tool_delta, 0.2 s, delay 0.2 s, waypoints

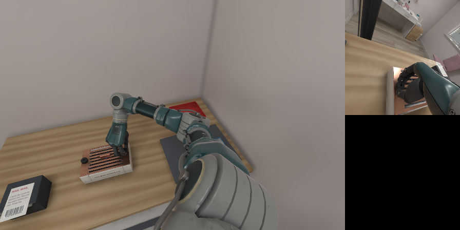R -216 610 408, 1 100 0, -22 0 -98, 18, tips 14 30 124, 25 62 126, 6 63 125, -10 42 56, -22 42 51. Base. Head -64 44. Camera 694, 0 69 72, 100 0 0

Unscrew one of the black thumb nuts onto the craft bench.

R500498496500501500486t502513496i497492498m500495498r501500500l500500500 B500500500
